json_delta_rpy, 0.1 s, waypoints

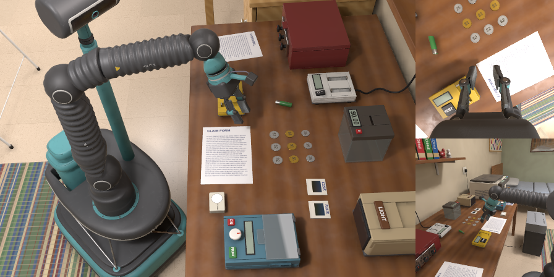R 412 315 78, 41 12 -90, 29 -96 0, 35. Camera 946 -276 971, -47 41 -78, 71 70 -7

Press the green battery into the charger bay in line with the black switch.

{"arm": {"position": {"x": 10.8, "y": 77.7, "z": -5.3}, "rotation": {"roll": 2.1, "pitch": -5.6, "yaw": 3.6}}}
